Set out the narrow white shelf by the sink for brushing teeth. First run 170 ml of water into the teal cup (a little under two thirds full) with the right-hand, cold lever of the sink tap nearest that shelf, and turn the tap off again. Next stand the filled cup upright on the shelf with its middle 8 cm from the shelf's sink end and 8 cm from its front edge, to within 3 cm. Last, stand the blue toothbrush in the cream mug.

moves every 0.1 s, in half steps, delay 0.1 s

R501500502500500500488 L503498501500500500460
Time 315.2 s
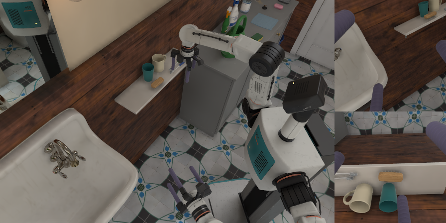C552 R536757515500600500516500401116e606671450 L521749366453507588588505547116e634732258

R502500503498504501500 L493498497497498499460
R499502506496510501500e481504501 L478498493493492500460
R497504509491518501500e467508501 L461496485487486499460
R493506514488526503500e459510503 L442496478482482498470
R491508516486528504500e456512506 L432496473479480497500
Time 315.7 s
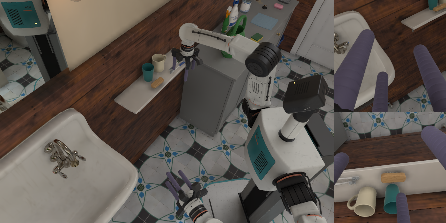C552 R535757516499600495505495400104e603672450 L514749363447513584585507553051e633727260

R489508517485530503500e455512508 L428494471476476497500
R491508516485532503500e457514512 L427494469476474497500
R491508516486532504500e468510517 L427494469476476497500
R491506516486532504500e473508520 L427494467476476497500
R491506516485532503500e469510518 L426494465474474498500
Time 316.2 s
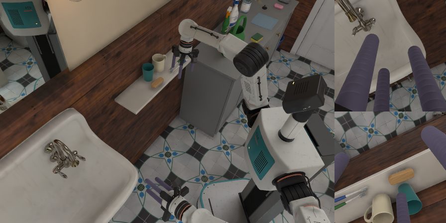C552 R531760520492598483476481405104e592674453 L493748354432532565572518567046e626707272

R489508517485532503500e471510522 L426494465474474498500
R488506515486532504500e484504527 L427494467476474497500
R490506514484532506500e492500532 L429494466476474497500
R491506516484532506500 L430492463476474497500e452452601
R489506517485532503500 L431492464477476498500e448466599
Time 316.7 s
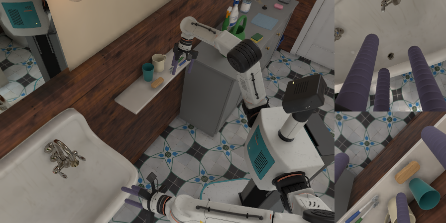C552 R528762524482594472449467421104e587676459 L472746344421547539556532576046e616687296

R488504515485530503500 L435494467477478498500e448472606
R490506514486530504500 L448494472482480498500e456480596
R488506515486532504500 L463494481487484499500
R490504514486532504500e491506518 L481498486491490501500
R490502514486532504500e478510507
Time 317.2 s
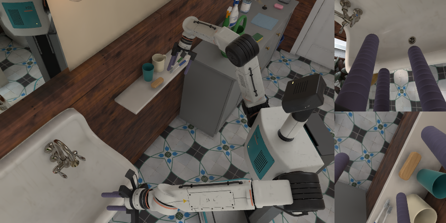C552 R524764529470589466429455445104e587676467 L457745337417553517544544578046e605680321

R490504514486532504500e479510509
R490504514485532503500e488506515
R491504516485532503500
R489506517486532504500
R489506517486532504500
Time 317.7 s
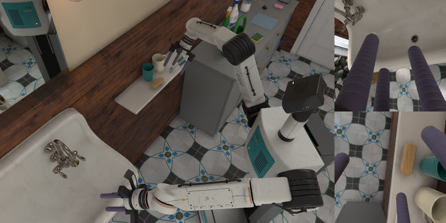C552 R520766534457583465418448477104e584677471 L457745336416553515543545578046e604680323

R489504517486532504500
R489504517486532504500e494504509
R489504517486532504500
R488504515486532504500 L502498499
R489504517485532503500
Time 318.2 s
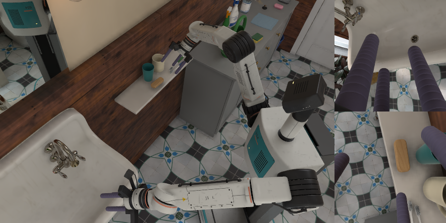C552 R516768539443577470418444511104e585677475 L457745336416553515543545578046e604680323

R491504518485532503500
R491504518488532503500e491504501
R489504517488532503500e489506498
R489504517486532504500e493504500
R491504518486532504500e494504502
